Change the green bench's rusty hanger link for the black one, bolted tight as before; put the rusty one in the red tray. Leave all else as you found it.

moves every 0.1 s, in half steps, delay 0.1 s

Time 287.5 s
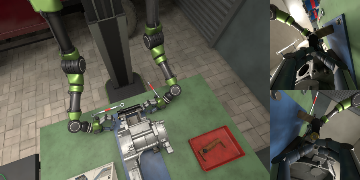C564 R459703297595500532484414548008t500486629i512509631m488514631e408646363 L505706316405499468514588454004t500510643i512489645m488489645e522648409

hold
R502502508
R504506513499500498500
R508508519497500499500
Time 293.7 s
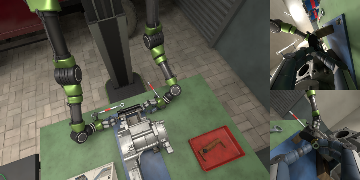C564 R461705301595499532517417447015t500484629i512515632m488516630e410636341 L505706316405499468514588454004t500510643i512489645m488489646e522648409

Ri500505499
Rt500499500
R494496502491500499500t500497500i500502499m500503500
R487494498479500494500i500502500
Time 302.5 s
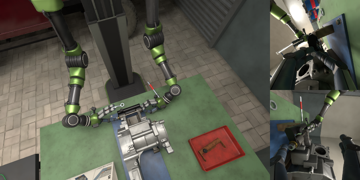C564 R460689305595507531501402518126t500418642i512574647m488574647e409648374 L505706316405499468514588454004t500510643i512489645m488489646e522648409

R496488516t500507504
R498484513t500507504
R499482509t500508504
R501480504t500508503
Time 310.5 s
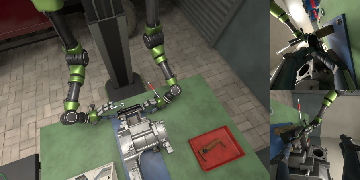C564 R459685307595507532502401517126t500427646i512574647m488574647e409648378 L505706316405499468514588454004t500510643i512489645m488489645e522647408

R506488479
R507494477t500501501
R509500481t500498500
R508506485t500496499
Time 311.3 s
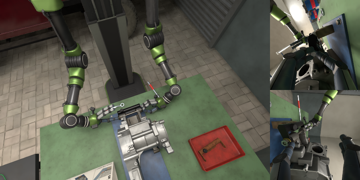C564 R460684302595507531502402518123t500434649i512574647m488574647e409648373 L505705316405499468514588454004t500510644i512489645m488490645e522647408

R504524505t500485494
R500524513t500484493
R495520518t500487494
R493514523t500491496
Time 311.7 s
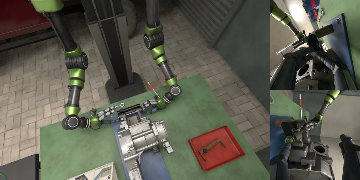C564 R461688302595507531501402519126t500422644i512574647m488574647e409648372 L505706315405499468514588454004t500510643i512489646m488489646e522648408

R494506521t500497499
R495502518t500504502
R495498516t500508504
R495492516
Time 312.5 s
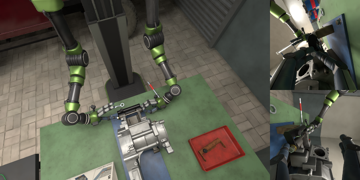C564 R459688307595507531501402518126t500422644i512574647m488574647e409648377 L505706316405499468514588454004t500510643i512489645m488489646e522648409

R501480497
R504480492t500507502
R505482488
R505486484t500502501
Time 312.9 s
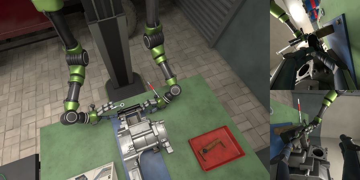C564 R459685307595507532502401517126t500428646i512574647m488574647e409648378 L505706316405499468514588454004t500510643i512489645m488489646e522647408

R507490481t500501501
R508496479t500499500
R509502481t500496499
R510506484t500495498
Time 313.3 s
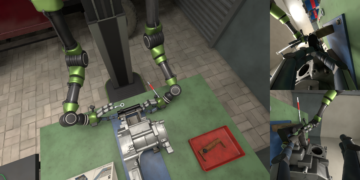C564 R460684304595507531502401517126t500431648i512574647m488574647e409648375 L505706316405499468514588454004t500510643i512489645m488489645e522647408

R509510487t500493498
R508516491t500491497
R506518492t500489496
R510516491t500486494
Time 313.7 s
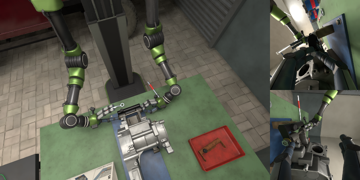C564 R460684302595507531502402518122t500435650i512574647m488574647e409648373 L505705316405499468514588454004t500510644i512489645m488490645e522647408

R509514489t500483492
R508522491t500481491 L498500501
R500528494t500484492
R493530504t500494497
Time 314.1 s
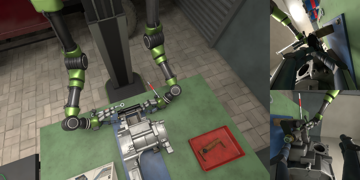C564 R462687300595507532501402518126t500420643i512574647m488574647e409647370 L505706315405499468514588454004t500510643i512489646m488489646e522647408

R490526516t500504503
R489520526t500508504
R490514530
R493506523
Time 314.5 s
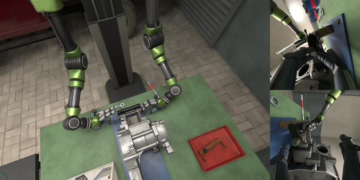C564 R460692302595506531501402518126t500422644i512574647m488574647e409647371 L505706315405499468514588454004t500510643i512489646m488489646e522648408

R496502514
hold
hold
hold
hold
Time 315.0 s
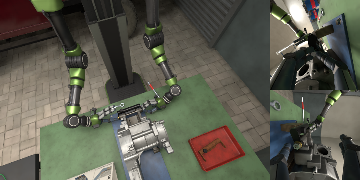C564 R460692304595507531501402518126t500425645i512574647m488574647e409648373 L505706315405499468514588454004t500510643i512489646m488489646e522647408

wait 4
R501494502
R503490503
R503486503
R504486505
R500486508
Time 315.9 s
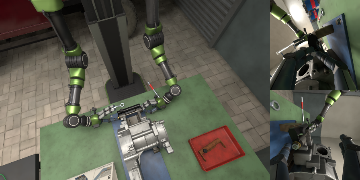C564 R460691304595507531501402518126t500425645i512574647m488574647e409648374 L505706315405499468514588454004t500510643i512489646m488489646e522647408

R498486513t500501501
R496484516
R496484516t500504502
R497482511t500506503
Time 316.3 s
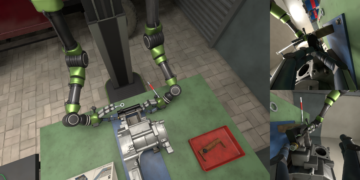C564 R460689306595507531501402518126t500421644i512574647m488574647e409648376 L505706315405499468514588454004t500510643i512489646m488489646e522647408

R498482507t500506503
R499480503t500507503
R502478499
R503478495t500509504
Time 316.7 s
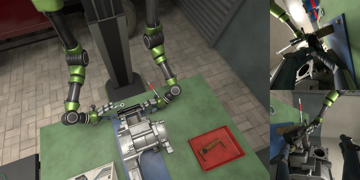C564 R459687307595507531502402517126t500421644i512574647m488574647e409648378 L505706316405499468514588454004t500510644i512489646m488489646e522648408

R505480488t500510504
R505484484t500510504
R506486479t500508503
R507484481
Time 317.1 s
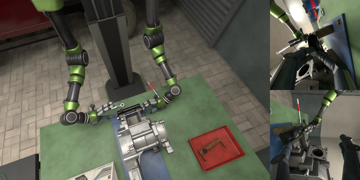C564 R459684307595507532502401516126t500426646i512574647m488574647e409648377 L505706316405499468514588454004t500510644i512489646m488489645e522647408

R504480484
R499480496
R490486509t500504501
R487506527t500498499
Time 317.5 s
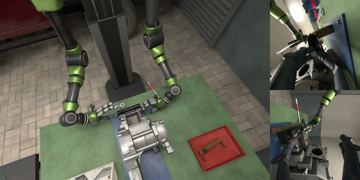C564 R460682305595507532502401515126t500430647i512574647m488574647e409648376 L505706316405499468514588454004t500511644i512489646m488489645e522647408

R487520531t500495498
R493532523t500495498
R495540512
R501540497
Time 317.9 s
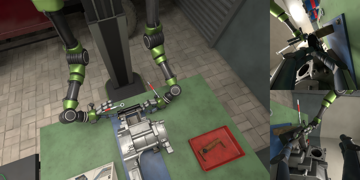C564 R458684309595507531501402518126t500427646i512574647m488574647e409649380 L505706316405499468514588454004t500510644i512489646m488489646e522647408

R504538484t500499500
R509528474
R510520470
R507510477
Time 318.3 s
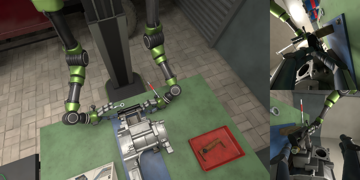C564 R459691307595506532500402518126t500425646i512574647m488574647e409648377 L505706315405499468514588454004t500510644i512489646m488489646e522647408

R505504488
hold
hold
hold
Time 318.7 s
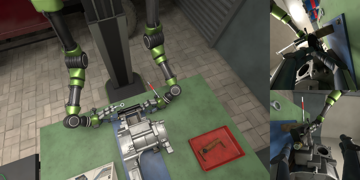C564 R460692304595506531501402518126t500425646i512574647m488574647e409648373 L505706315405499468514588454004t500510644i512489646m488489646e522647408

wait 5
R501494502
R503488503
R505486503
R504486505
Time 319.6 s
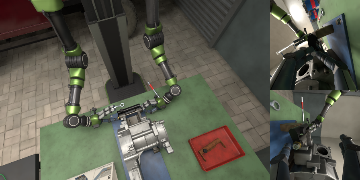C564 R460691304595507531501402518126t500425646i512574647m488574647e409648373 L505706315405499468514588454004t500510644i512489646m488489646e522647408

R500486508
R498484513
R495484516
R494484514t500504502
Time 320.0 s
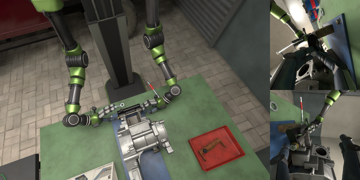C564 R460690305595507531501402518126t500421644i512574647m488574647e409648375 L505706315405499468514588454004t500510644i512488646m488489646e522647408

R495482512t500505502
R498482507t500506502
R501480504
R502480499t500507503
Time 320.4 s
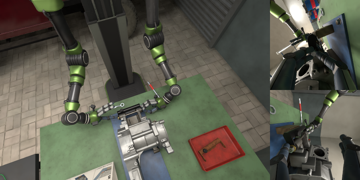C564 R459687307595507531501402518126t500421644i512574647m488574647e409648377 L505706316405499468514588454004t500510644i512489646m488489646e522647408

R503478495t500509504
R505480488t500510504
R507484483t500509503
R509488481
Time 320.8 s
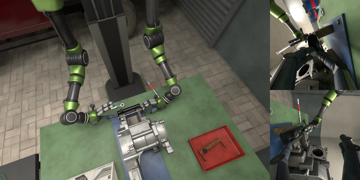C564 R459684307595507532502401516126t500428647i512574647m488574647e409648378 L505706316405499468514588454004t500510644i512489646m488489646e522647408

R507488483t500502501
R505484488t500500501
R499486503t500498500
R489490520t500498499
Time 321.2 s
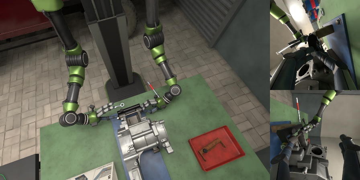C564 R460682305595507531502401516126t500430647i512574647m488574647e409648376 L505706315405499468514588454004t500511644i512489646m488489646e522647408

R485506532t500497499
R487520531t500496499
R492532521t500497499
R497540509
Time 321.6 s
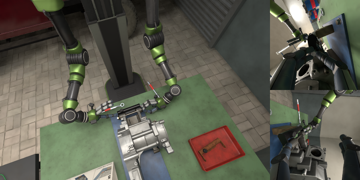C564 R458684309595507531501402518126t500426646i512574647m488574647e409649379 L505706316405499468514588454004t500510644i512489646m488489646e522647408

R501540497
R504538486
R509528476
R510520470
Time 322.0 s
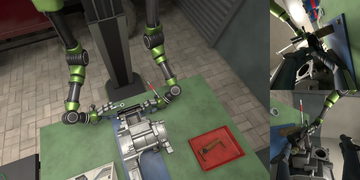C564 R458690308595506532500402518126t500425646i512574647m488574647e409649378 L505706315405499468514588454004t500510644i512488646m488489646e522647408

R507510477
R504504486
hold
hold
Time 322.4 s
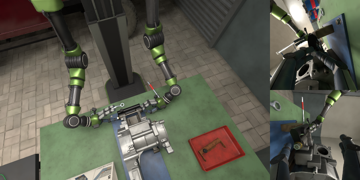C564 R460692304595506532501402518126t500425646i512574647m488574647e409648373 L505706315405499468514588454005t500510644i512488646m488489646e522647408

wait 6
R501494504
R503488503
R504486505
R503486503
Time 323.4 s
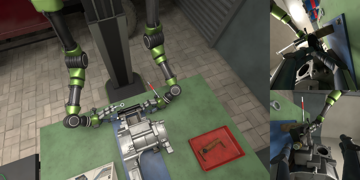C564 R460692304595507531501402518126t500425646i512574647m488574647e409648373 L505706315405499468514588454004t500510644i512488646m488489646e522647408

R500486508
R497486511
R496484516
R495484516t500503501
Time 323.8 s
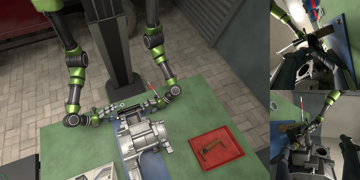C564 R460690305595507531501402518126t500422645i512574647m488574647e409648375 L505706315405499468514588454005t500510644i512488646m488489646e522647408

R496482514
R497480509t500506503
R501480504t500507503
R501480497t500507503
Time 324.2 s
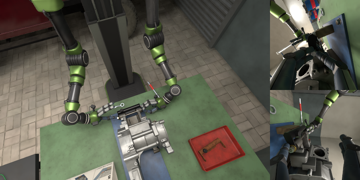C564 R459687307595507531501402518126t500422644i512574647m488574647e409648378 L505706316405499468514588454004t500510644i512489646m488489646e522647408

R504482492
R504482486t500506502
R505486482
R506486479
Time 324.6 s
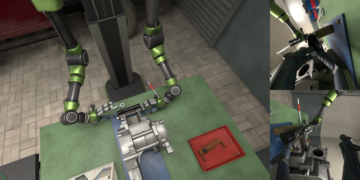C564 R459685307595507532502401516126t500426646i512574647m488574647e409648378 L505706316405499468514588454004t500510644i512489646m488489646e522647408

R504482480493500498500t500503501
R504480484
R496480495
R490484507
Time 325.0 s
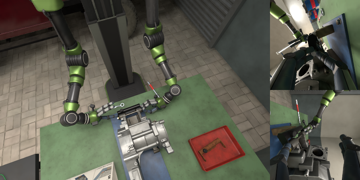C564 R460684307594506533502401513126t500424645i512574647m488574647e409648376 L505706316405499468514588454005t500511644i512489646m488489646e522647408

R486500517
R487520527t500500501
R492532521t500498500
R495538512t500497499
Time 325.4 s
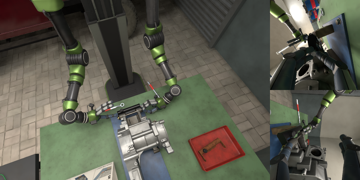C564 R458683308595507532501402517126t500428647i512574647m488574647e409649379 L505706315405499468514588454005t500510644i512488646m488489646e522647408

R501540497
R504538486
R509530474
R510520470
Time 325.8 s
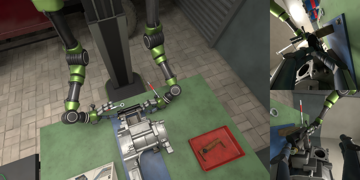C564 R458690309595506532501402518126t500425646i512574647m488574647e409649378 L505706315405499468514588454005t500510644i512488646m488489646e522647408

R507510477
hold
hold
hold
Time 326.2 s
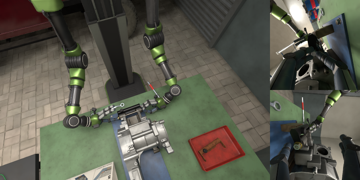C564 R460692304595506532501402518126t500425646i512574647m488574647e409648373 L505706315405499468514588454005t500510644i512488646m488489646e522647408

R501498502
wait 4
R496510495508500500500t500503500i500496500m500497500 Lt500493497i500507497m500506498
R492522488516500499500t500512500i500488500m500488500 Lt500497499i500503499m500502499
R487536479527502498500 Lt500501500i500499500m500499500
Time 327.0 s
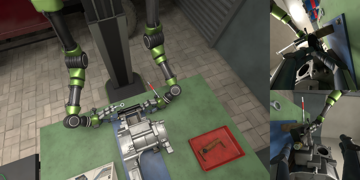C564 R460693304595506532501402518126t500426646i512573647m488573647e409648373 L505706315405499468514588454005t500511644i512488646m488489646e522647408

R487544477526502496500t500511499i500491499m500490499 L503498503499500498500
R490544482500500492500t500511499i500491499m500490499 L524498509498502494500t500502500i500498500m500498500
R495538491468500485500t500511500i500490500m500489500 L548496519497506484500t500503500i500497500m500497500
R500530500446500481500t500512500i500489500m500488500 L561494523494516466500t500508500i500492500m500492500
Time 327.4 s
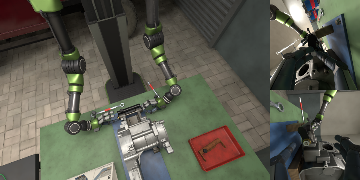C564 R458699300595500532498400505101t500441645i512559647m488559647e408645362 L505706316405500468515588454008t500512644i512487646m488487646e522648409

R503526503440502481500t500513500i500488500m500487500 L557494522490524447500t500513501i500487500m500487500
R503520503449502484500t500512500i500489500m500488500 L543498518488530433500t500512502i500489501m500489501
R503518501459502488500t500512500i500489500m500488500 L532502515488530426500t500508501
Rt500512500i500488500m500488500 L523504512490530426500
